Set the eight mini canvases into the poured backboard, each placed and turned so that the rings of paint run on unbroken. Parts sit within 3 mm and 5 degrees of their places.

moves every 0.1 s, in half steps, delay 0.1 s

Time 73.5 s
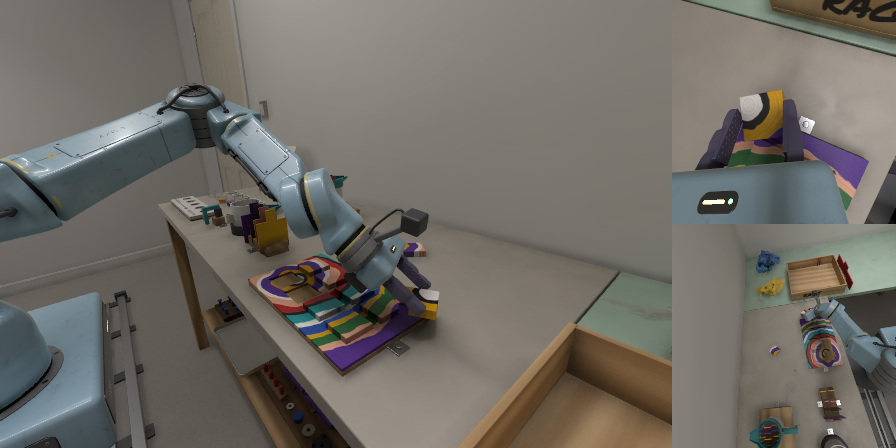C518 R519561343567569472459502409049e430490405

R412502565504522501500e411432510
R412502565504522501500
R414502564503520503500
R415500562502520501500
R414500564503522500500e469408440
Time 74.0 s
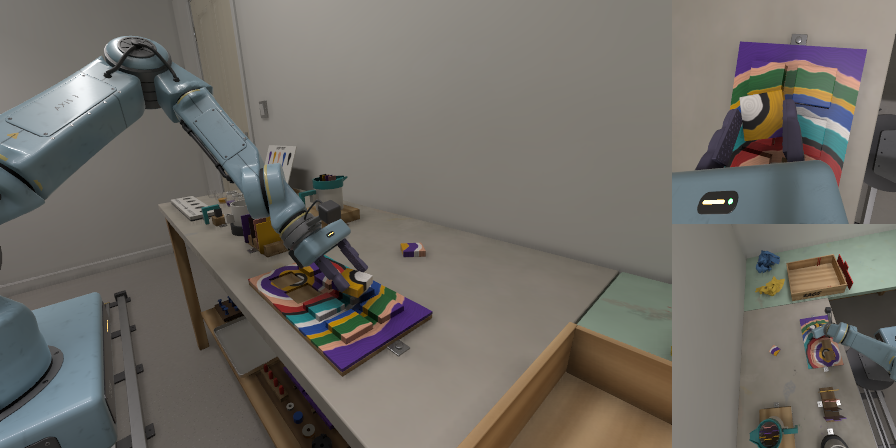C518 R495561360560570461441505419049e411467400

R412500565504522501500e468436458
R411500567503522503500
R416506561503522503500
R427518554504522501500
R443522544503520500500
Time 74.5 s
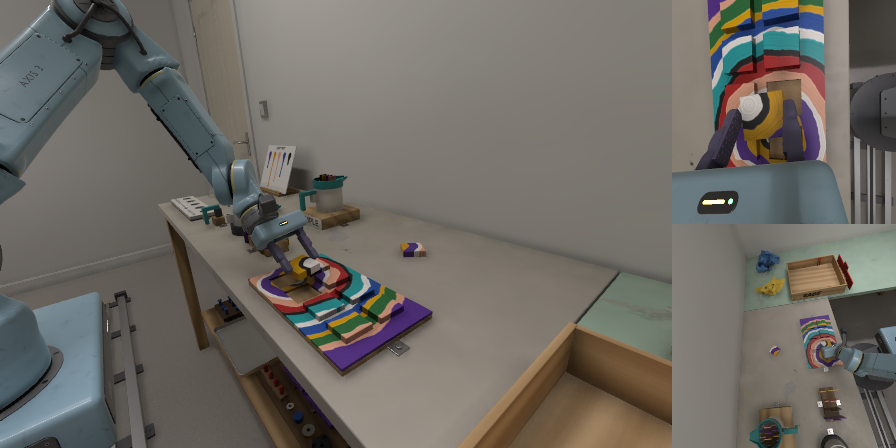C518 R472562376551572452426508433049e401457394

R460520529503516500500
R478514518502510501500
R489510507
R497506503502502501500
hold
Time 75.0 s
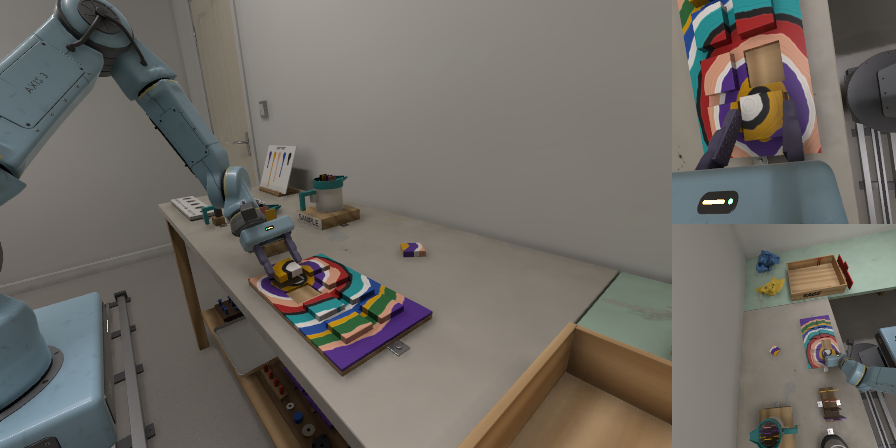C518 R466566381546573449421508440049e400459396

hold
hold
R502506501
R502514501500502497500
R502514501
R500510500500500500500
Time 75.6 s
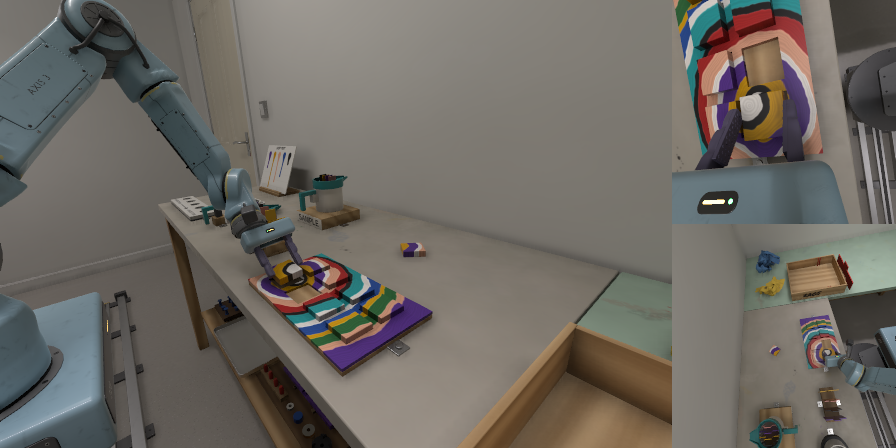C518 R466567381546573449420509441049e400460397

R498506496
R498504493
R498502496493500502500
R500504500485500503500
R502504501483500502500
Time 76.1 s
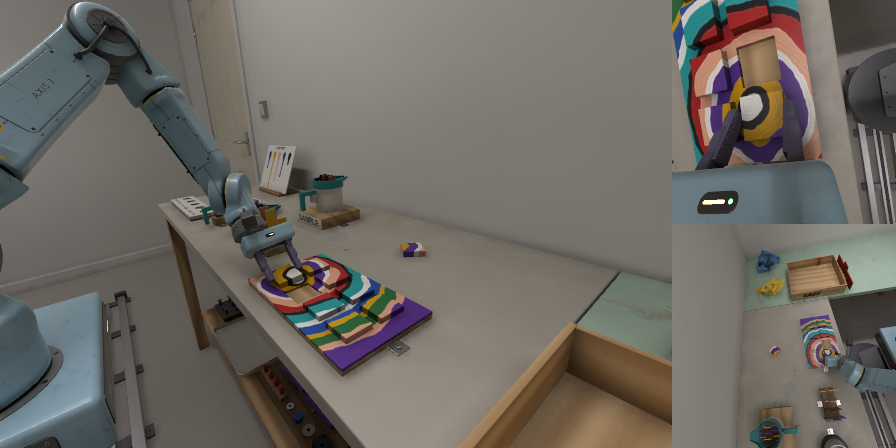C518 R466569380546572448420507440049e400462399

R502504501486500501500
hold
R502502501
hold
hold
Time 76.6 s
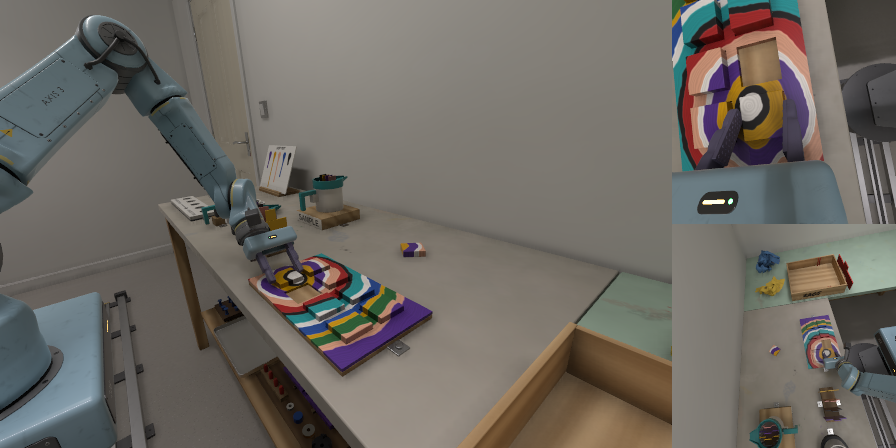C518 R466570381545567441420501440049e401466401

R500502500500500500510
R500502500500500500504
R500500500
R498488499
R501476498
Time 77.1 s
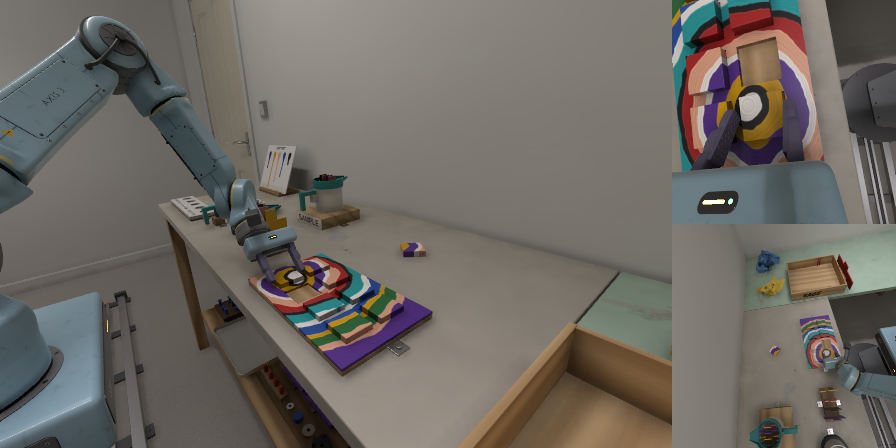C518 R466569381545567441420501440053e401465401

R516470506500492500500
R535468514499482502500
R559472523498476499500
R580478529498472499500
R596488535498468499500
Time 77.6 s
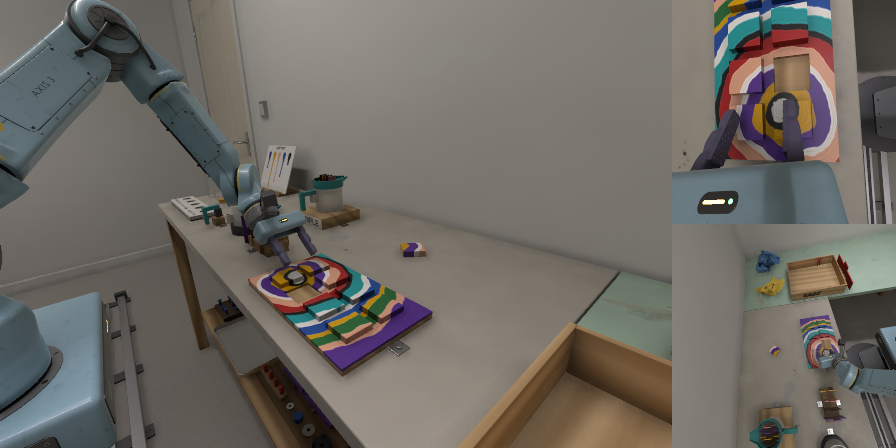C518 R478561385555566448431500427053e404461397

R604494537500466497500
R605500540500468497500
R606500541498468499500
R607500539498466499500
R606500541501466498500
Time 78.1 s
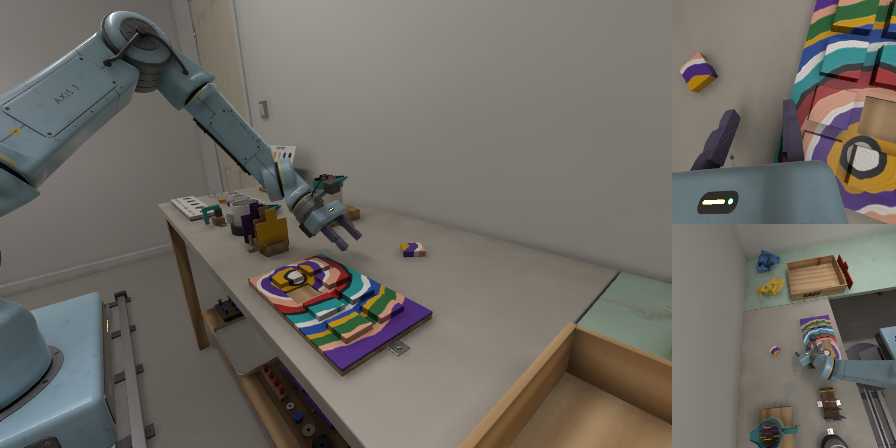C518 R504561395567565464454499411053e415466398

R605500542501468498500
R605500540500468497500
R592500537500466497500
R577500532501466498500
R556504523501474498500
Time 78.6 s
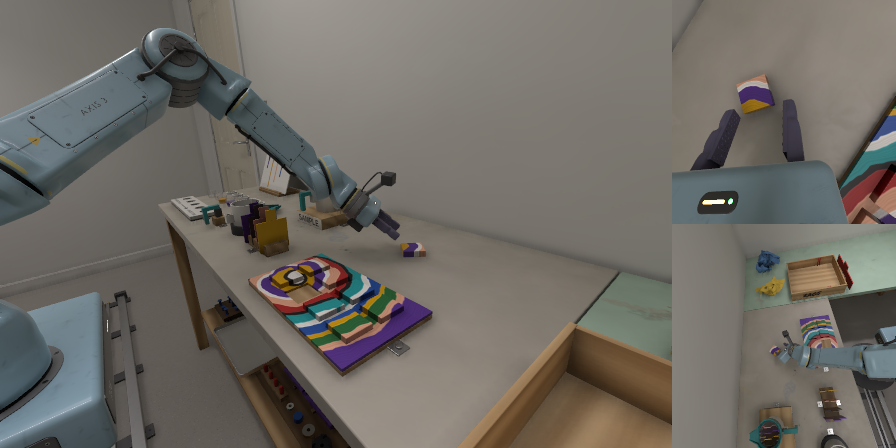C518 R530561406576564486483499402053e431474395

R537510515501480498500
R517510511501488498500
R506506505
hold
hold
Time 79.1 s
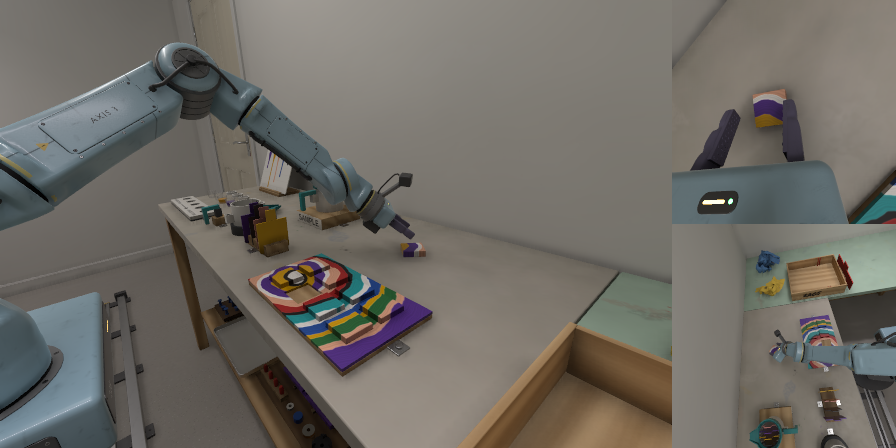C518 R537562409577563496495500400053e435479396

hold
R506514499500500500512
R513528497
R514536496
R511532496
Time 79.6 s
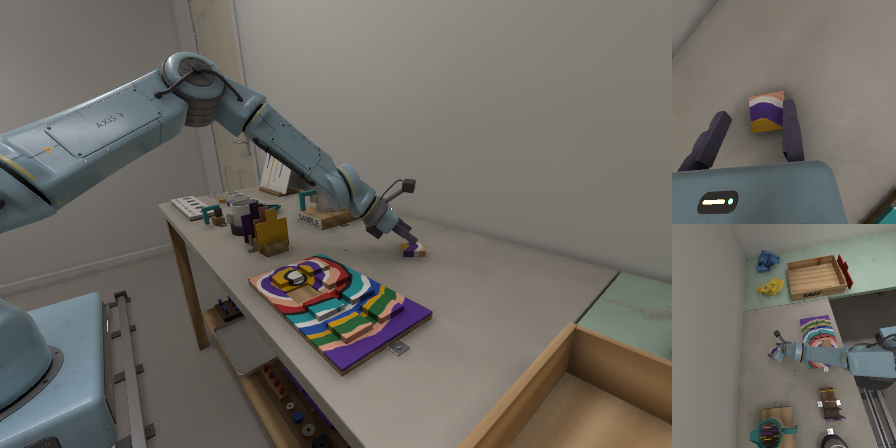C518 R539566409577563496495500400065e436482398

R508526499
R506520499
R501512498
R500506500
R500502500
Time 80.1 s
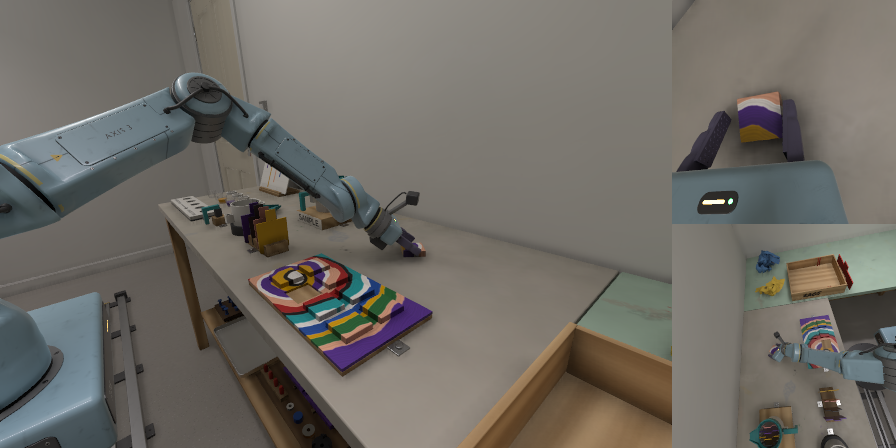C518 R541572409577563496495500400065e437490401

hold
hold
hold
R500500500501500498480
hold
hold
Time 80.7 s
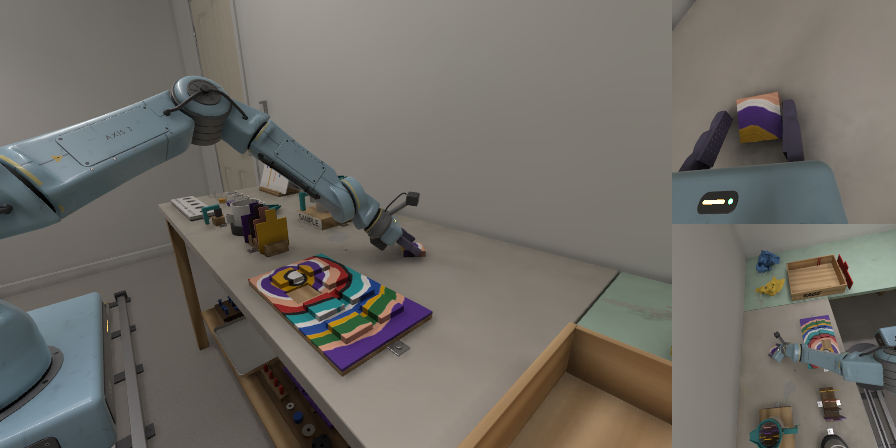C518 R541572408578563496495500400059e436491402

hold
R500500500500500500492
hold
R500494500
R500482500500500500504
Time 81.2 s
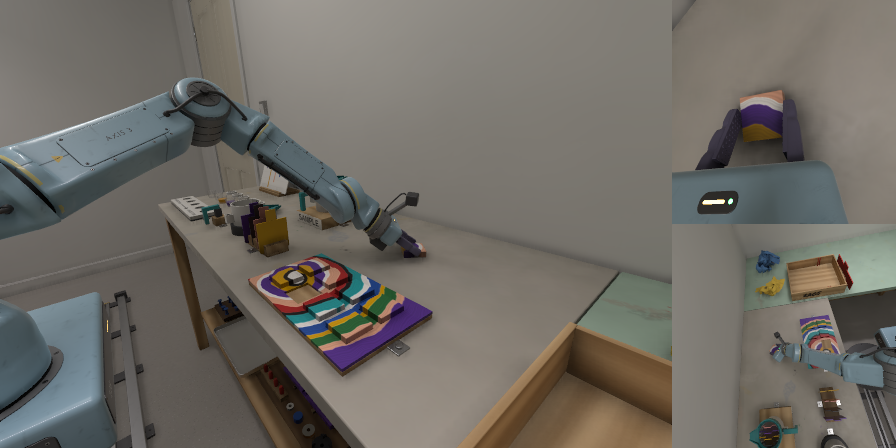C518 R541572409578563496495500400049e436491403

R491468495499504502500
R477460487500512503500
R459458474503520503500
R438464462503528503500
R420476452503532503500
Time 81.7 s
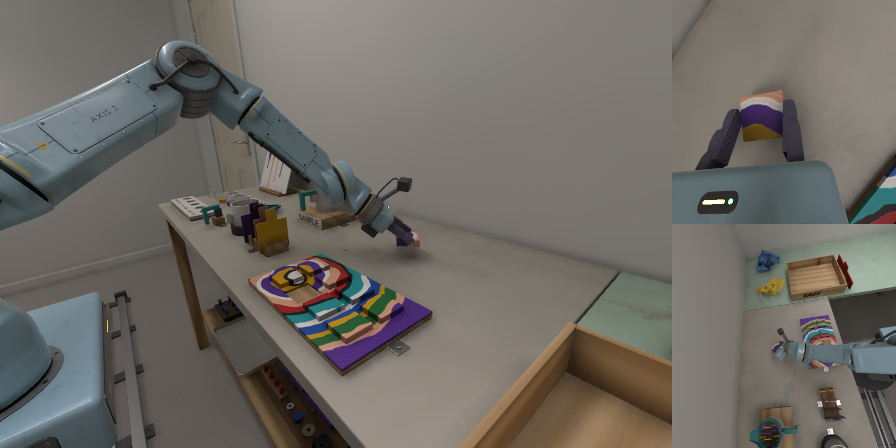C518 R534563404576564489484502401049e436478396

R409490443503532503500
R405500442503532503500
R402502440503534503500
R402502440503534503500
R402502440503534503500
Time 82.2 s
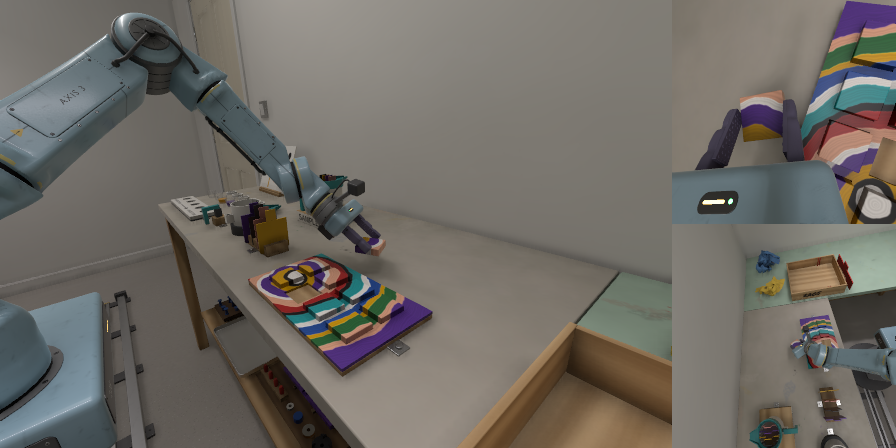C518 R510560389568566469455504411049e420467397

R402502440504534501500
R402502440504534501500
R408510445504532501500
R420520452503532500500
R437524463503530500500
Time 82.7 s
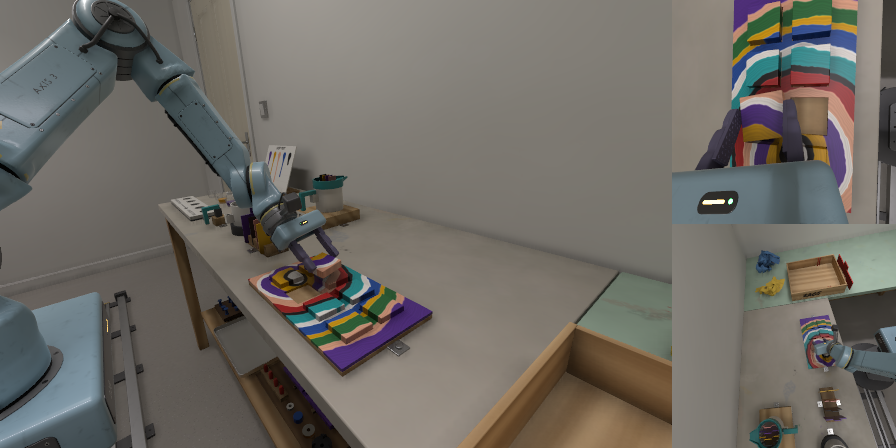C518 R482563371555568452428508431049e406461397

R456522474503524500500
R474516484502516501500
R489510494500508500500
hold
hold
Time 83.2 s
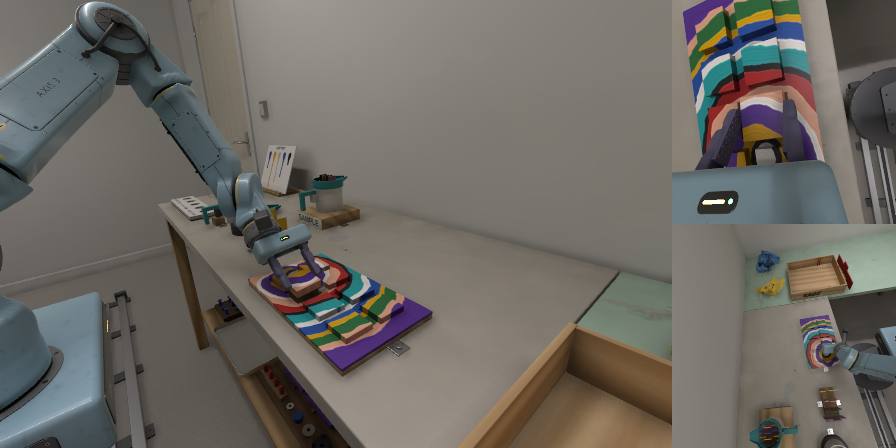C518 R476566368548569446420509441049e406463398

R500500500
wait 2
R500506500502500501500
R501512498500500503500
R501514498
R501510498
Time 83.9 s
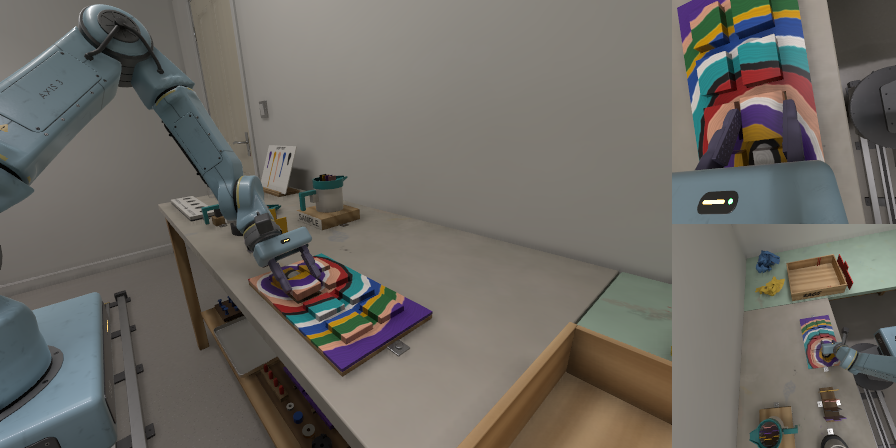C518 R476568367547570446420508440049e407463398

R500506497
R499502494
R498502496493500502500
R498504499486500501500
R500504500483500502500
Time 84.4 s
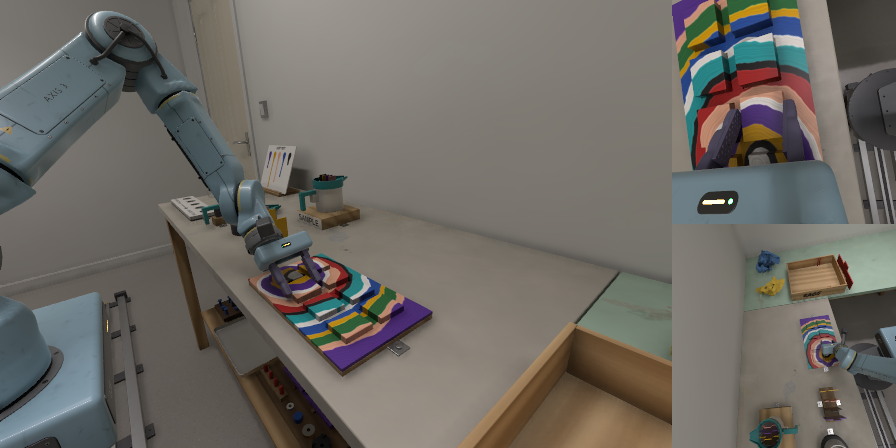C518 R476569367547567443420505440049e407466401

R500504500485500503500
R500504500
hold
R500502500
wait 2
R500502500499500502510
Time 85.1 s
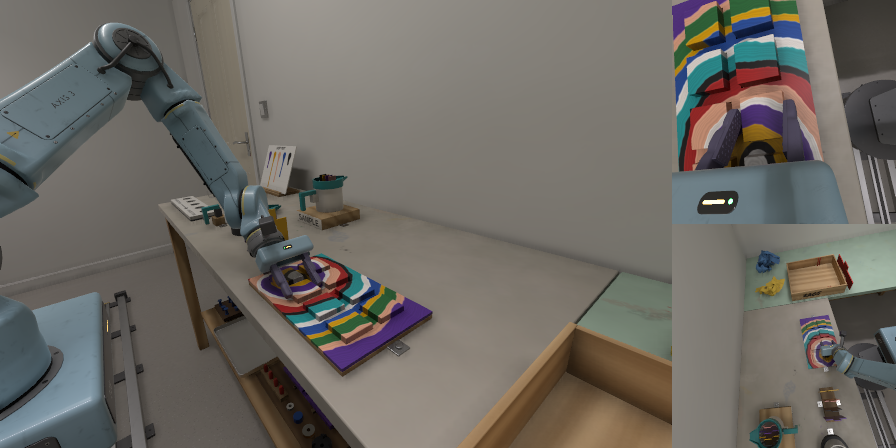C518 R476570367547563438420500440049e408469402

R500502500499500502504
R500496500
R498484499
R498476499
R500472500
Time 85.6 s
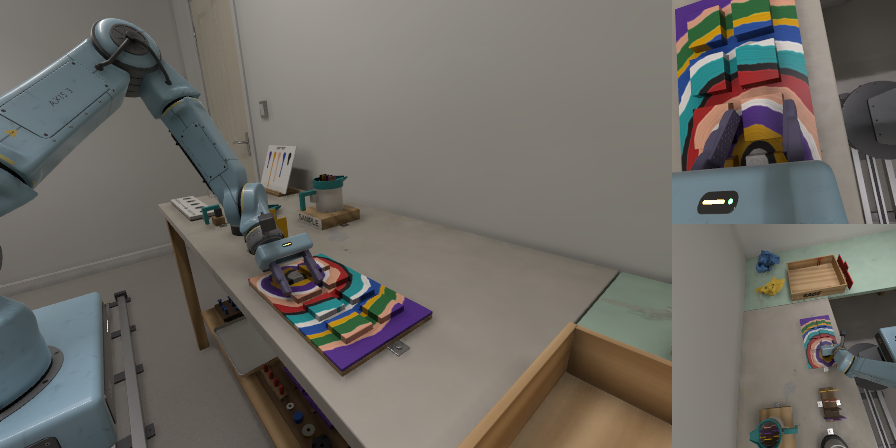C518 R476568367546563438420499440053e407467401

R500478500
hold
R500498500
hold
hold
R496476505500500500519
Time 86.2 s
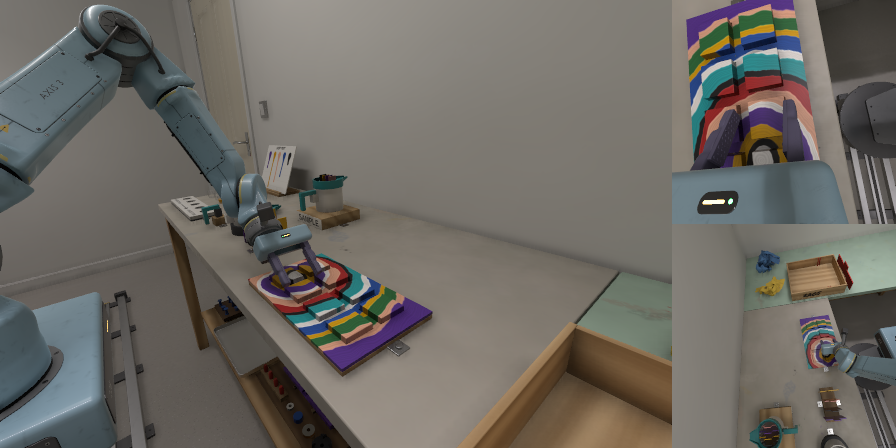C518 R476564367546563438420499440053e407463398

R491448511
R489422514
R488412518
R487414515
R490422515
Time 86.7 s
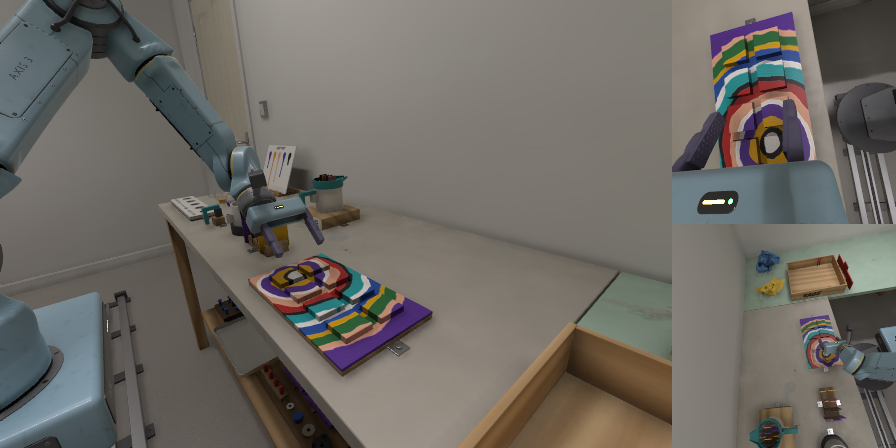C518 R473546370546563438420500440072e400448385

R493442512
R495462509
R497480503
R499490502
hold
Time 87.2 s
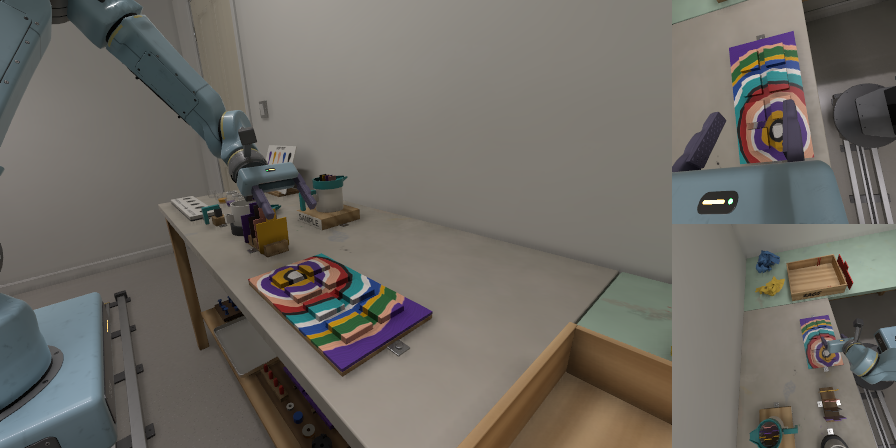C518 R471534373546563438420500440072e397443379

R500500500
hold
hold
hold
hold
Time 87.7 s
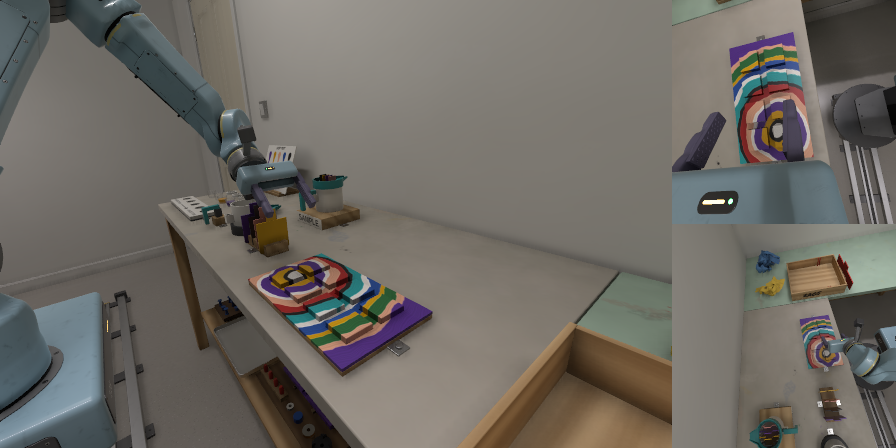C518 R471534373546563438420500440072e397443379

hold
hold
hold
hold
hold
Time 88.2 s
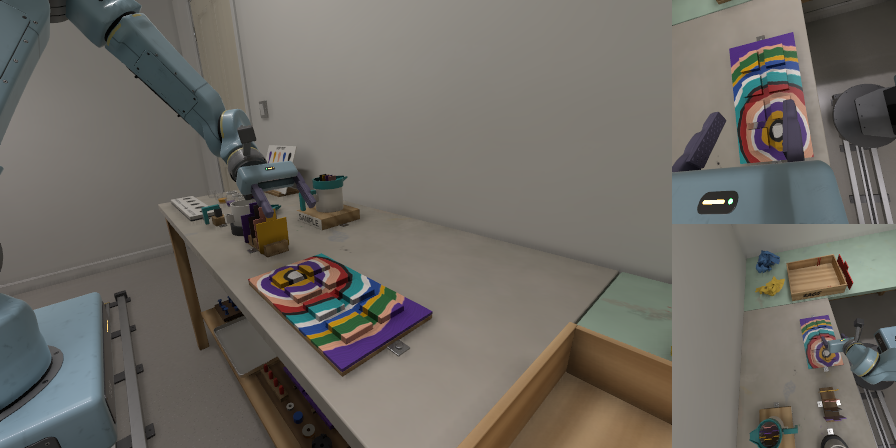C518 R471534373546563438420500440072e397443379

done
